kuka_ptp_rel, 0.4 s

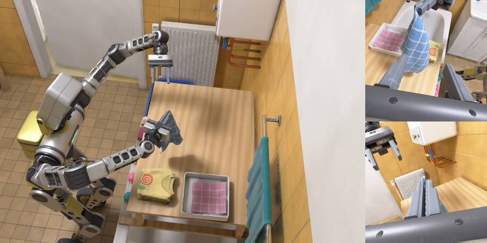R joints 132 16 -127 86 -115 -29 66, 516 117 1238, 23 97 -5, 97 -24 -2, 2. L joints 126 62 -91 71 -34 94 -53, 448 288 1265, 18 -81 -56, -98 -18 -5, 60. Torso joints 370. Base. Camera 720 -892 2484, -8 62 -78, 98 18 4

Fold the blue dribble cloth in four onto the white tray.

R: PTP_REL {A1 4.90, A2 -0.99, A3 -0.83, A4 2.34, A5 4.04, A6 14.03, A7 1.30}
R: GRIP(0.2)
L: PTP_REL {A1 -1.81, A2 10.41, A3 -0.38, A4 15.13, A5 -4.34, A6 -16.14, A7 6.45}
